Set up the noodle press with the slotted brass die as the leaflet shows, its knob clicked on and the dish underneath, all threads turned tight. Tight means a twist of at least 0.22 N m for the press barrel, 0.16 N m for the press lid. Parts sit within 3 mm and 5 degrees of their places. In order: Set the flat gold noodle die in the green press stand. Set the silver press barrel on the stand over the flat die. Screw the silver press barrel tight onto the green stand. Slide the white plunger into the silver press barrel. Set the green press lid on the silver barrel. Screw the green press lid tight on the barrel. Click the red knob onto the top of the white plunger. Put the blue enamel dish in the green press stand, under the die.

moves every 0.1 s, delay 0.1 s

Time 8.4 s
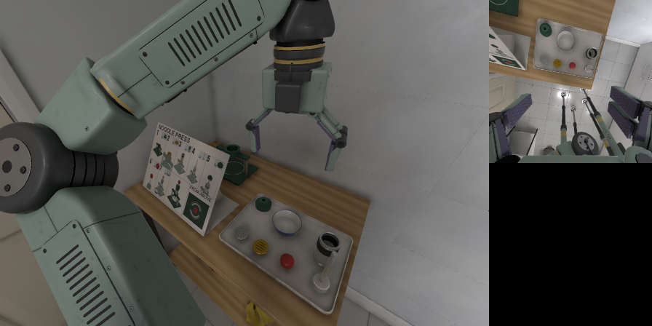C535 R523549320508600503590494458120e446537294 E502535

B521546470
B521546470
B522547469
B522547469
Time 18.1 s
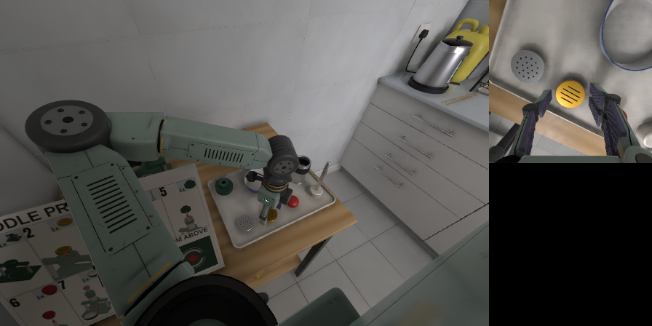C547 R522638322500600500555500583058e437551305 E474547

R500500500500500500460
R500500500500500500490
R500500500500500500490
R500500500500500500490
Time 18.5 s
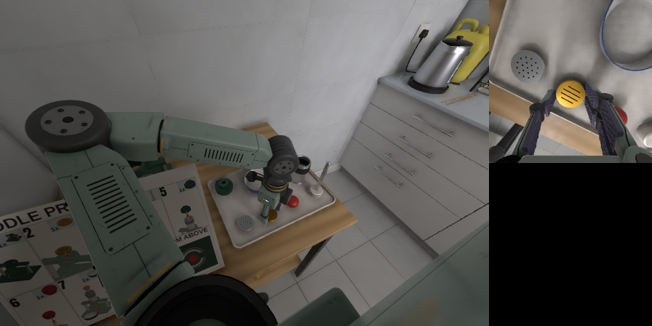C547 R522638322500600500555500583051e437551305 E474547

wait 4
R500491500
R498481502501500500500e494502495
R489472508505500501500e486504488
R479468516509500501500
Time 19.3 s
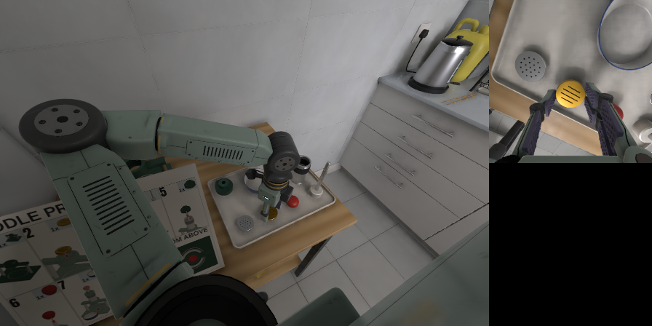C547 R522632323500600502556498583051e434552303 E474547

R471467522513500502500e477495472
R466468526515500503500e475503471
R464472527515500504500e477501470
R461474528514500504500
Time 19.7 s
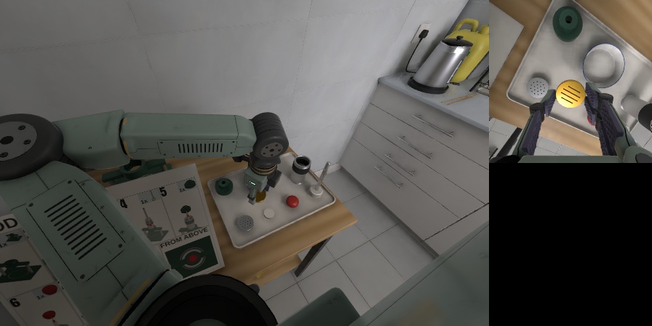C547 R509618333497598521556484582051e424551290 E474547

R460475527513500504500
R459476526512500504500
R457478524511500504500
R455480522508500504500
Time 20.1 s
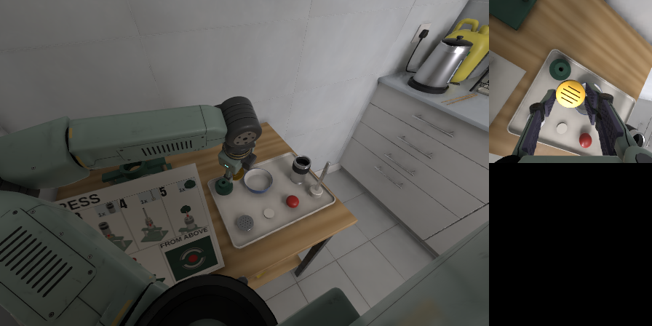C547 R491608344492592539557473577051e416550275 E474547

R454482520505499503500
R452484517503499502500
R451487513500500501500
R450489510496500501500
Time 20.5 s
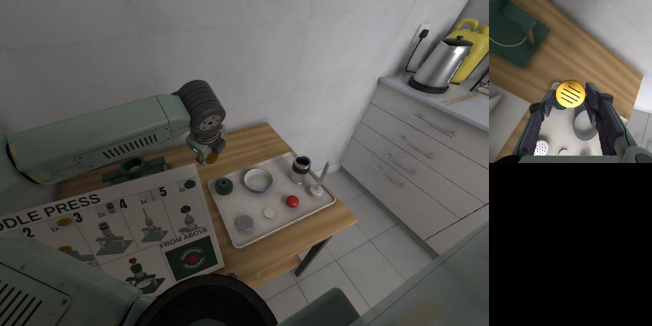C547 R471601352488589544558470576051e411552262 E474547

R449493507493500500500
R447496504491499499500
R447499500489499498500
R447501497488500498500
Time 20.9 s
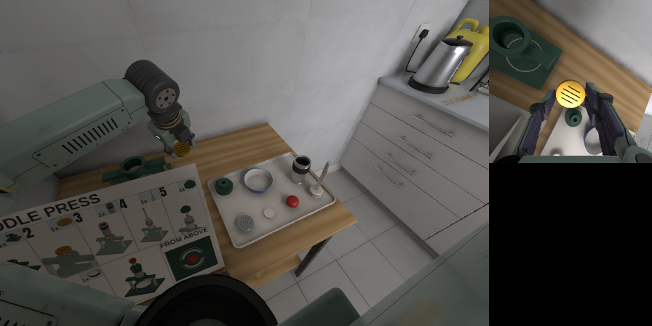C547 R448598354490594534557478579051e409554256 E474547

R449504495486500497500e498507501
R449507494485500496500e500502504
R453509494486500496500e502497507
R458509493487500496500
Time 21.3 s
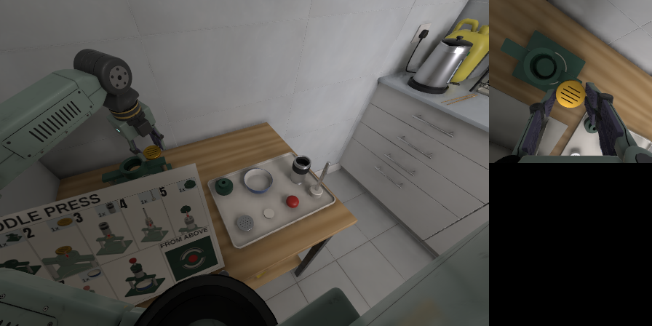C547 R426600352496599513557491582051e409556257 E474547

R469510494490500497500
R481511496494500499500
R492506498
R498501499
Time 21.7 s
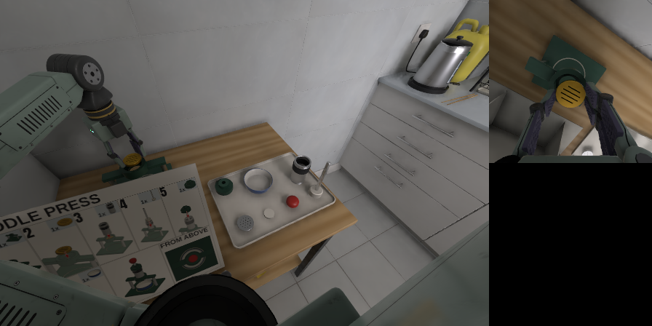C547 R414605350500600501557500582051e409557260 E474547

R500499500500500500500
hold
hold
R499503500
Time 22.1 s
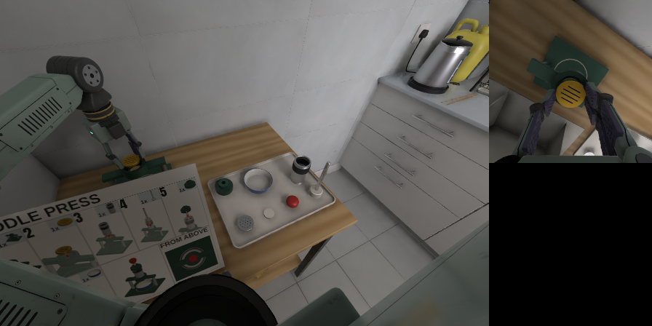C547 R414605350500600500557500582051e409557260 E474547

R499506500500499500500
R499507500
R500505500
R500504500
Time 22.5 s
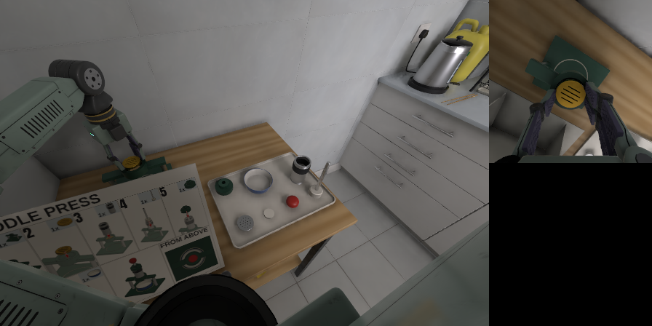C547 R414607350500600500556500583051e409558260 E474547

R500504500
R500503500
hold
hold
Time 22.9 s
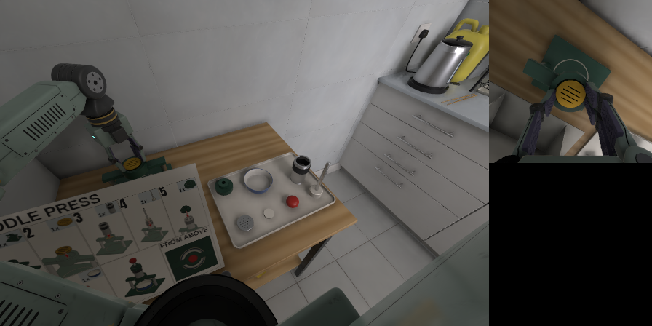C547 R414609350500600500556500583051e409559260 E474547

R500501500500500500510
hold
hold
hold
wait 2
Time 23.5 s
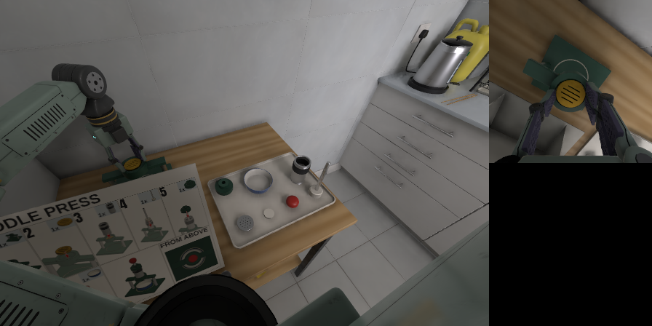C547 R414609350500600500556500583057e409559260 E474547

hold
hold
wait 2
R500491500500500500520
R503483500
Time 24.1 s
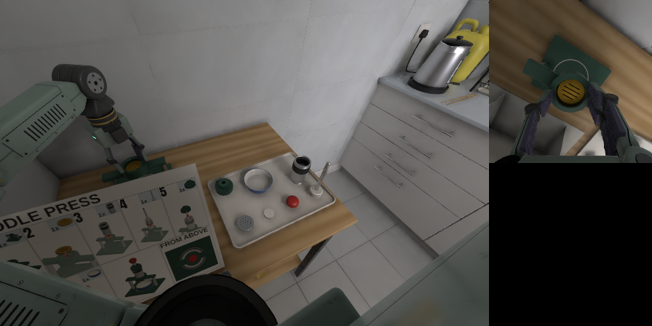C547 R414608350500600500556500583061e409558260 E474547

R518483501500497500500
R536488503500494500500
R548495504500492500500
R553499504500491500500
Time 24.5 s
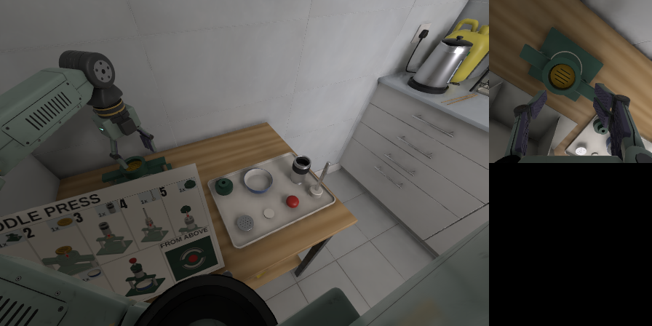C547 R427602351500600501550500587081e411554262 E474547

R553501504500491499500
R553501504500491499500
R553502504499491499500
R554503504499492499500
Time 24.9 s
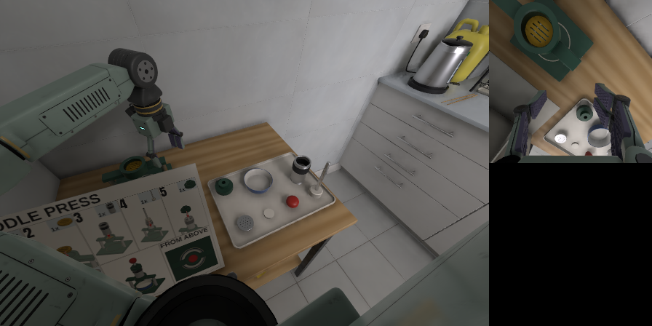C547 R450603353500600500537500593081e414550270 E474547

R553503504500493500500
R553502504500493500500e513496526
R555503504500493499500
R553503504500493499500e515504531
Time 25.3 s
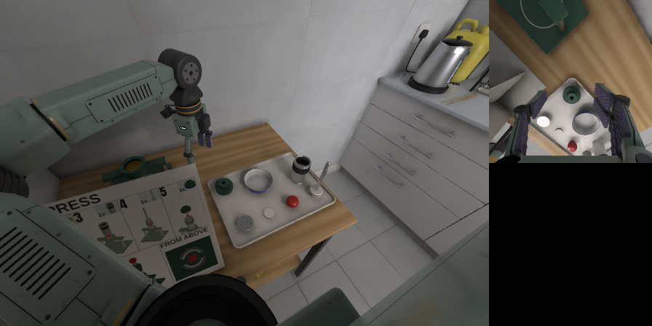C547 R473604354500600500527500596081e420547281 E474547

R552503504500494499500e516509533
R553503504500495499500e520506534
R553503504500496500500e525498532
R554503504500496500500e529495532
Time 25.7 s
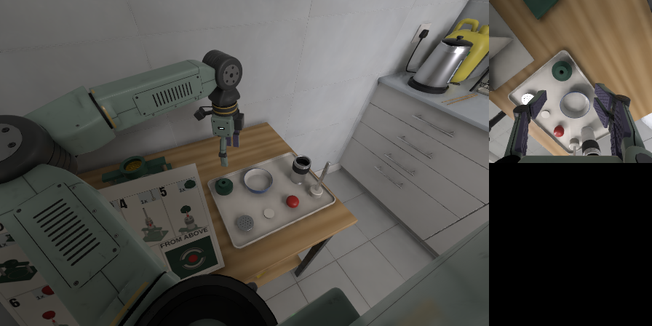C547 R496605356500600500519500598081e429549296 E474547

R553503504500497500500e530496530
R554503504501497499500e533497530
R553504505
R554504504500498499500
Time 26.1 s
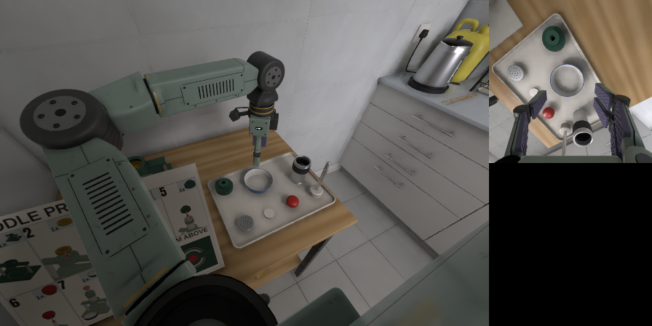C547 R519607358500600500515500599081e443547309 E474547

R554505504
R554505504
R549506504501499500500
R544506503
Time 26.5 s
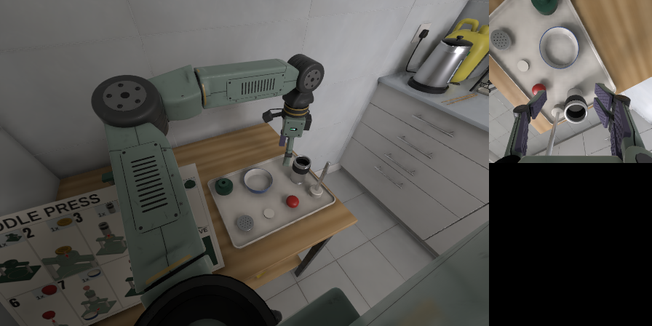C547 R541609360500600499513501599081e461547319 E474547

R533508502
R522508502
R511505501
hold
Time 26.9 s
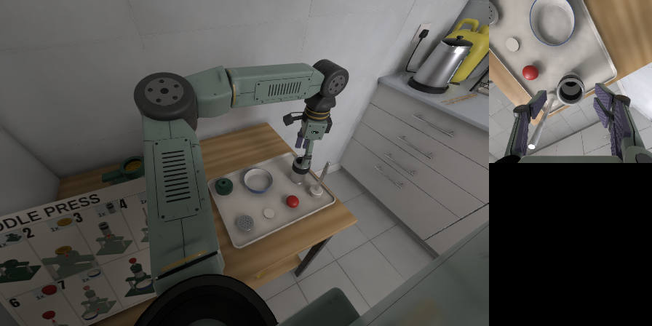C547 R552612360500600500513500599081e470548323 E474547

R500500500
hold
hold
Re501492497
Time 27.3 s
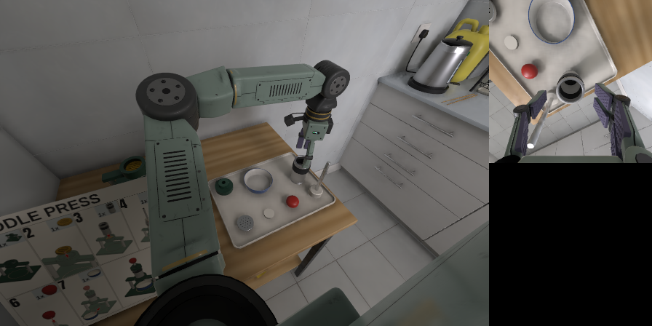C547 R552612361500600500513500599081e470548323 E474547

Re504480493
Re507473490
Re508473489
Re508478490
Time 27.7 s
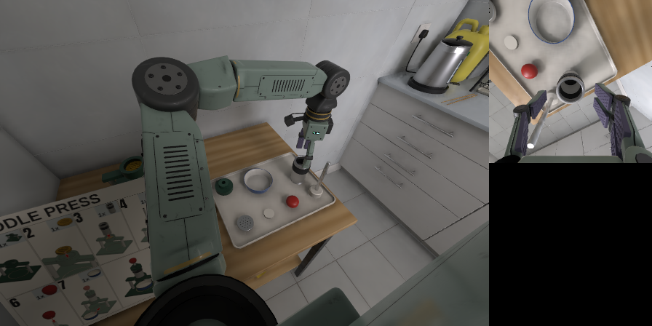C547 R552612360500600500513500599081e472539319 E474547

hold
hold
hold
R500507500500500500496e497509505
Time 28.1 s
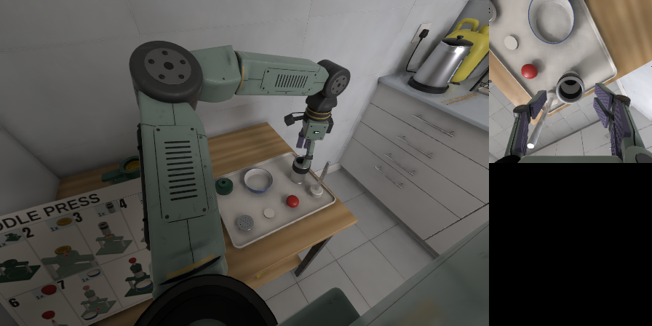C547 R552612361500600500513500599081e473536318 E474547

R501514500e495519509
R501520501e494525511
R500523500e494526510
R500521500e496519507
